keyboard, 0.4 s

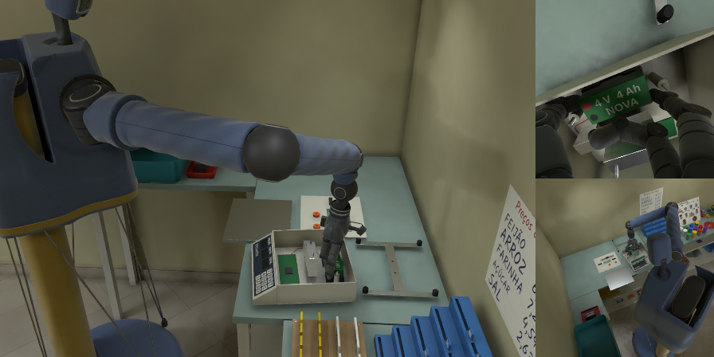R 183 993 1231, -11 99 -3, -38 -7 -92, 64, tips 0 -76 170, 15 46 181, -15 -26 119. Base. Camera 1048, 0 49 87, 100 1 0

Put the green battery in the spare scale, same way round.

> d1 x3 thumb 0 -18 3 index 0 38 4
